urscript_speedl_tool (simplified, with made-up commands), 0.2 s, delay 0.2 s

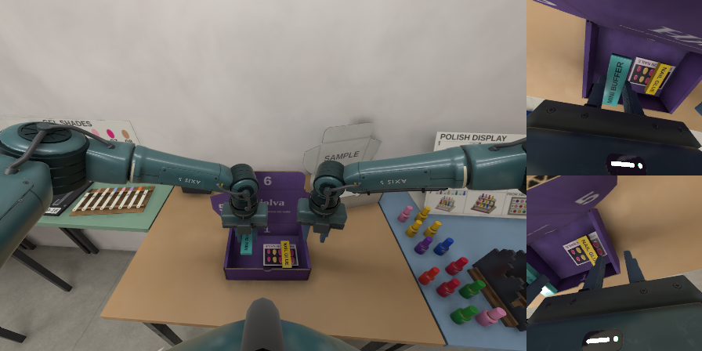R 139 489 324, 0 100 1, 99 0 -16, 35. L -45 503 329, 0 100 0, 100 0 0, 30. Base. Head 0 40. Camera 1432, 0 64 77, 100 0 0

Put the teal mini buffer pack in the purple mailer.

right: speedl(in_tool([0.000, 0.000, 0.000, 0.00, 0.00, 0.00]), a=5)
right: rq_move(174)
left: speedl(in_tool([-0.019, -0.004, 0.205, 0.00, 0.00, 0.00]), a=5)
left: rq_move(192)
set_base([0.000, 0.000, 0.00])
set_head([0.00, 0.00])
